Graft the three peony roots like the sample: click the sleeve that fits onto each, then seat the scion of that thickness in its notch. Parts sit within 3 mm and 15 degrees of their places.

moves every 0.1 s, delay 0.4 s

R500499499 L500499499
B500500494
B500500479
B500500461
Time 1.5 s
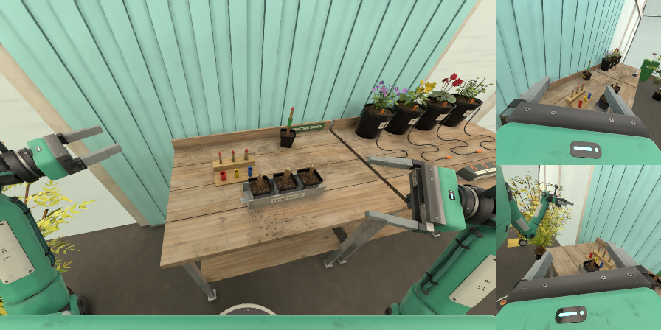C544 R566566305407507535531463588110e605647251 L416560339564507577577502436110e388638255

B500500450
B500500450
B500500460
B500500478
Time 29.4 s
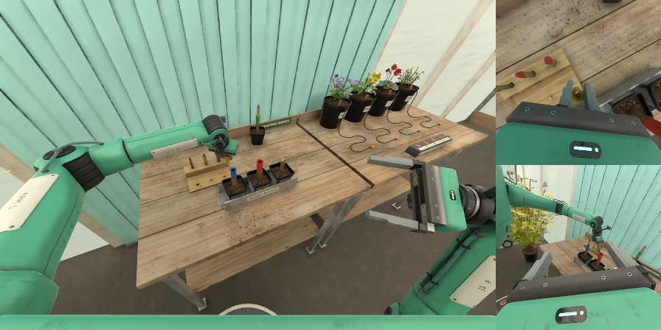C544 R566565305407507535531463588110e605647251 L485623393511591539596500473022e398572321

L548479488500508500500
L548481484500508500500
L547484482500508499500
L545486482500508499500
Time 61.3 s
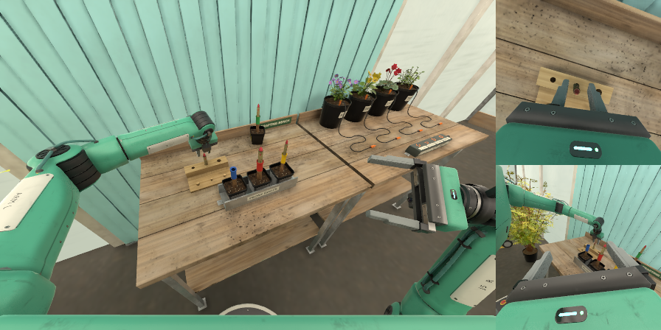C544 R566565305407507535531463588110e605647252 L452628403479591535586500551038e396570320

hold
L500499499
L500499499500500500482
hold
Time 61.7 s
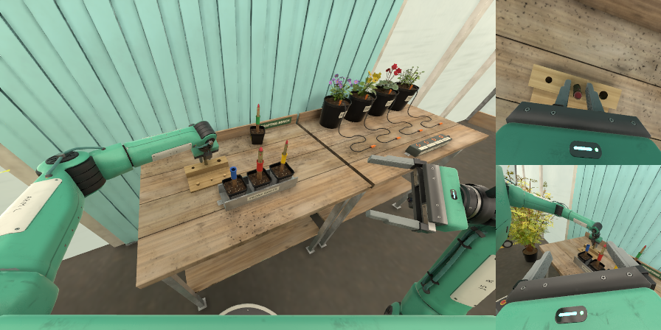C544 R566565305407507535531463588110e606647251 L452637403479591535586500551030e397575320

hold
L500499499500500499496
hold
hold
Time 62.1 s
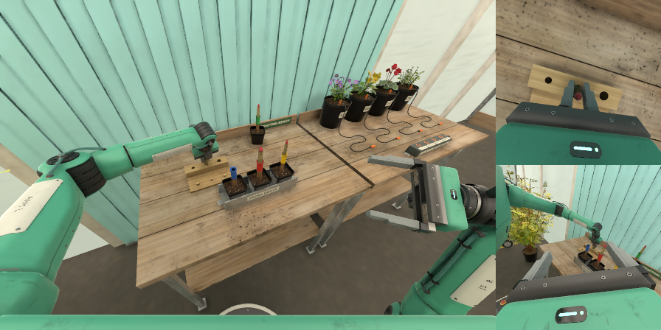C544 R566565305407507535531463588110e605647252 L452638403479591535586501551014e397576320

L500487498e500491501
L500474498
L501466497
L503467494500502501500
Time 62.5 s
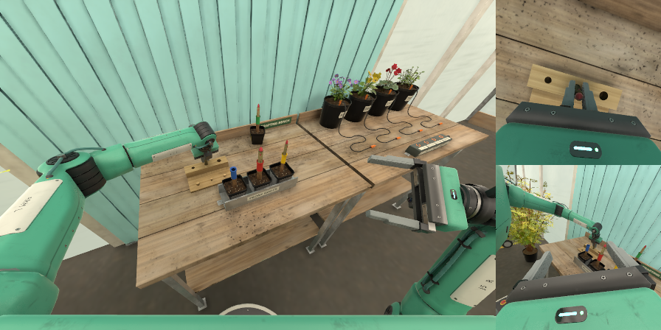C544 R566565305407507535531463588110e606647251 L452638403479591535586500551014e397576320

L506470491500508501500
L509475488500515500500
L511479486500518499500
L512480485500519499500
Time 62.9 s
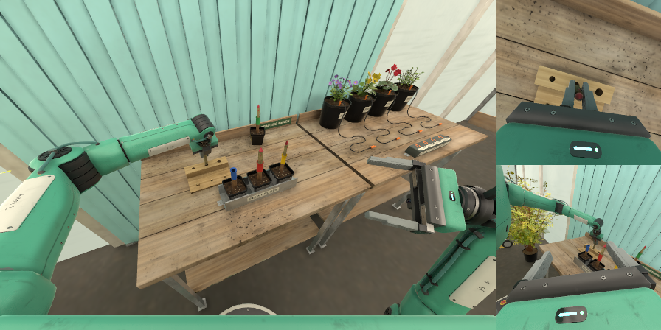C544 R566566305407507535531463588110e605647251 L453628403480591535586500550014e396572320

L513481484500519500500
L513481483500519500500
L513482482500518500500
L513483482500518500500
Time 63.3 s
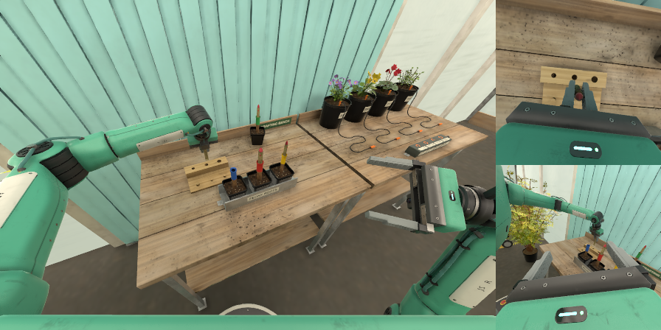C544 R566566305407507535531463588110e605647251 L457618398488591539595500530014e392567318

L514483482500519500500
L514483481499519500500
L514484481499518500500
L514484481500518500500
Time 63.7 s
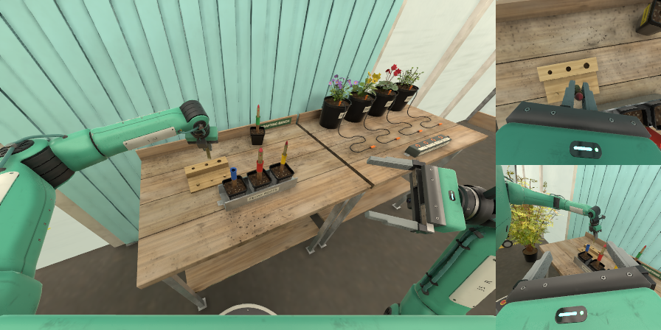C544 R566566305407507535531463588110e605647251 L463610391499591542600500503014e387564316

L515485480500519500500
L515485479500519500500e495493497
L514486479500518499500
L514486479499518499500
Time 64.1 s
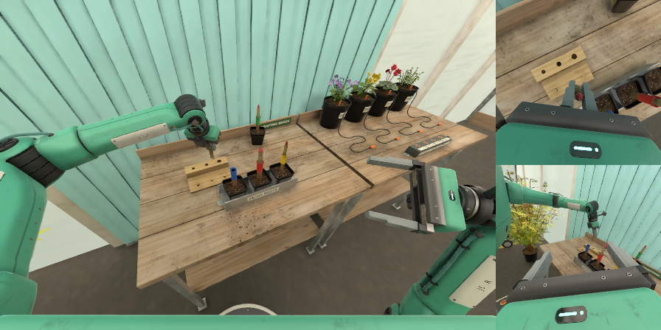C544 R566566305407507535531463588110e605647251 L469603383510591540597501475014e384561314

L515488478499519500500
L516488478500519500500
L516490477500518500500
L515492478500518500500
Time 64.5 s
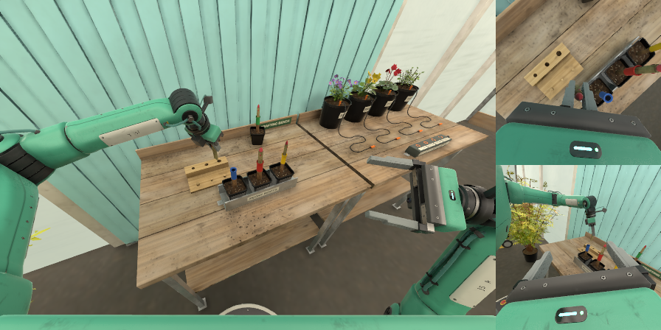C544 R566566305407507535531463588110e605647251 L475597375521591536586500449014e382558312

L514495480500516500500
L511498483500512500500
L508500486500507500500
L506500489499503500500
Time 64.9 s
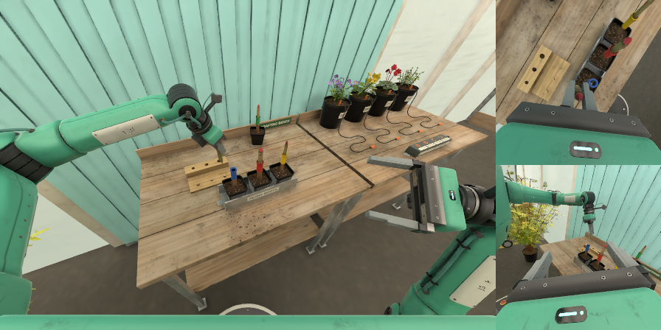C544 R566566305407507535531463588110e605647251 L482592365530591529569501427014e382557312

L503500494
L501500497500500500500
hold
L499499499
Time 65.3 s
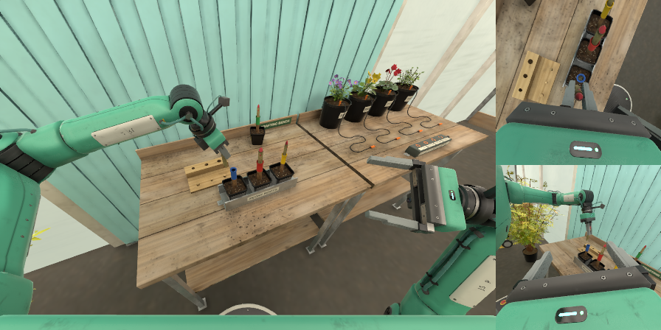C544 R566566305407507535531463588110e605647251 L487592359533591524556501417014e382558313

hold
hold
hold
hold
hold
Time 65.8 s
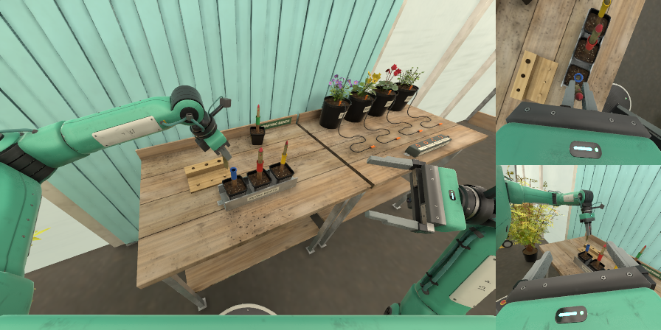C544 R566566305407507535531463588110e605647251 L487592358534591523556500417014e383558313

L509501504499500501500
L516504508498500503500
L516507508498500503500
L510508505499500502500
L504509501499500501500
L500510499e502501501
L499513498e498504499
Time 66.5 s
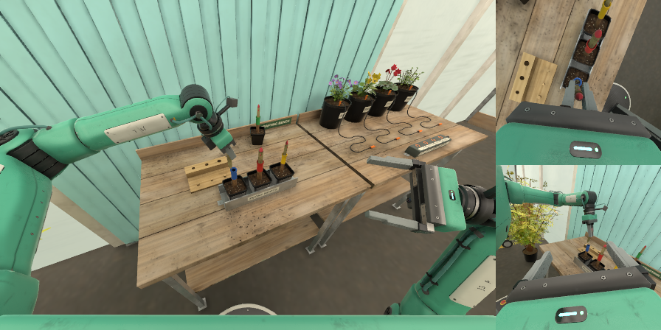C544 R566566305407507536531463588110e605647251 L492594360531593521556500417014e387558316

L499515499
L499516499
L500514499
L499514499
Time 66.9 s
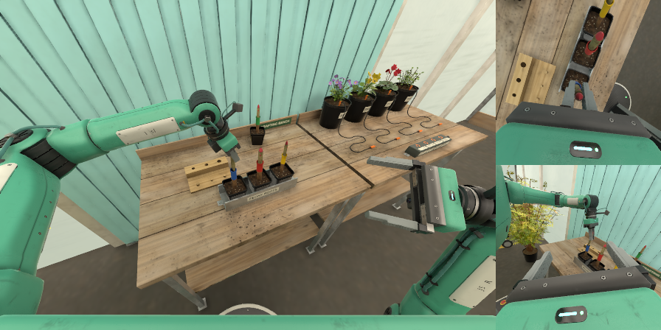C544 R566566305407507535531463588110e605648251 L493598361530593520556500417014e391559318

L499511499
L499505499
hold
hold
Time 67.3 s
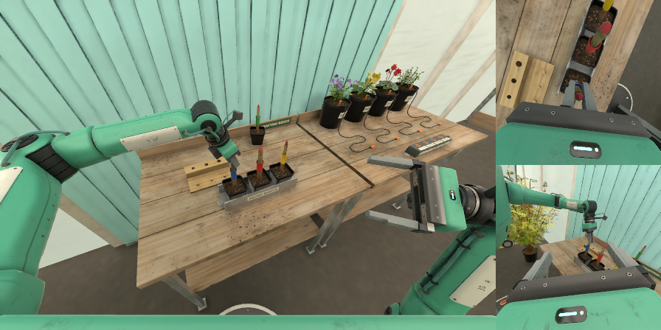C544 R566565305407507535531463588110e605647251 L493605361530593520556500417014e390561318

L500505500500500500521
hold
hold
L500498498
L500495497
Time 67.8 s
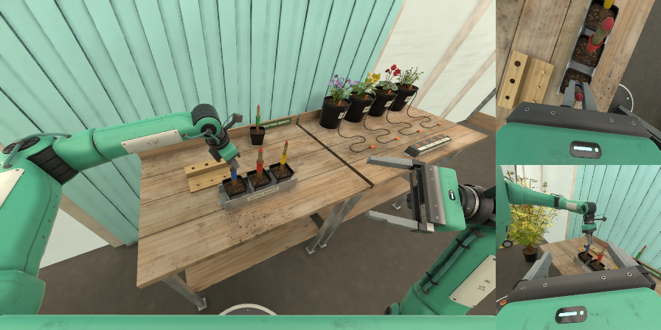C544 R566566305407507535531463588110e605647251 L493606362530593520556500417014e390563318

L499482498
L499468499500500500508
L500458500
L500456499500500500517
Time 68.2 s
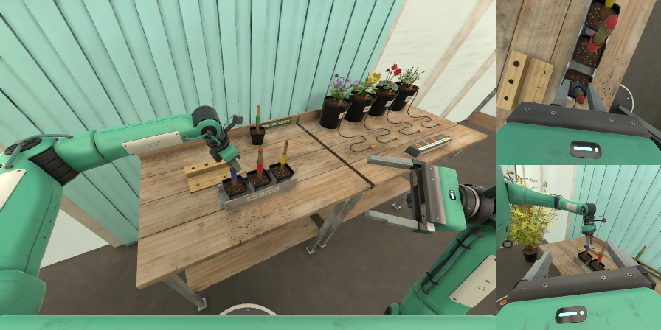C544 R566565305407507535531463588110e605647251 L493608361530593520556500417035e390563317

L500459499
L500467498
L499481499
L499493499
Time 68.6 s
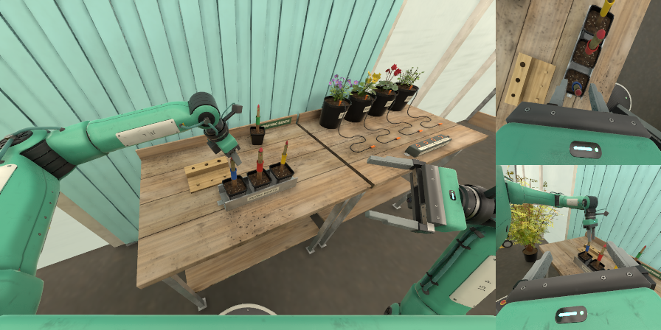C544 R566565305407507535531463588110e605647251 L493596361530593520556500417043e390558318

hold
hold
hold
hold
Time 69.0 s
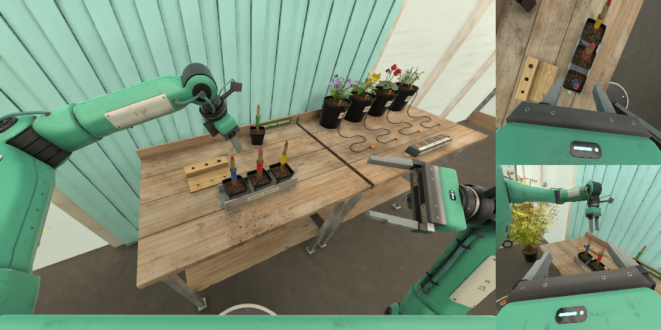C544 R566565305407507535531463588110e605647251 L493583361530593520556500417060e391551319

L500500499
hold
hold
hold
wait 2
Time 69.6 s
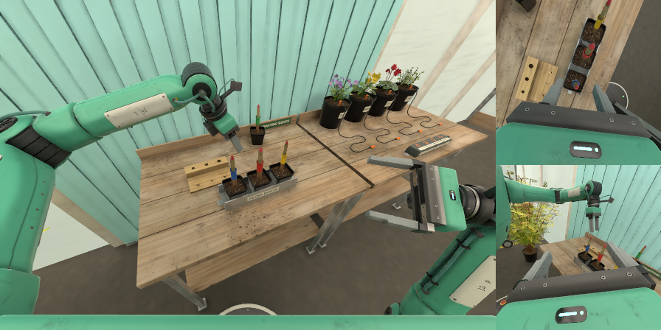C544 R566565305407507535531463588110e605647251 L493583361530593520556500417060e392551319

hold
hold
hold
hold
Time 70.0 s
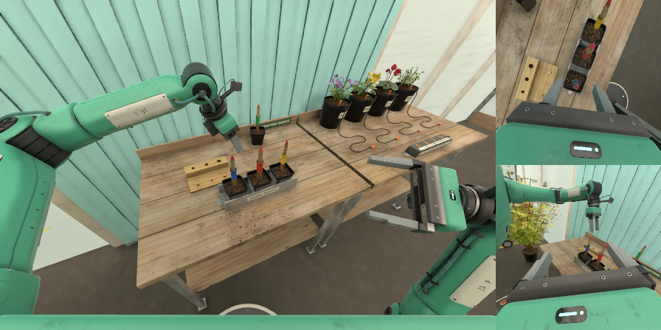C544 R566565305407507535531463588110e605647251 L493583361530593520556500417060e392551319

hold
hold
hold
hold
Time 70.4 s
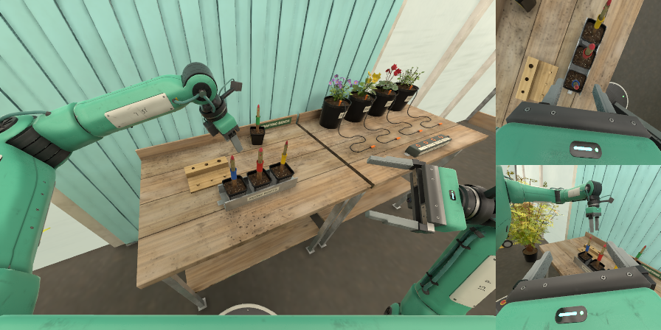C544 R566565305407507535531463588110e605647251 L493583361530593520556500417060e392551319

done
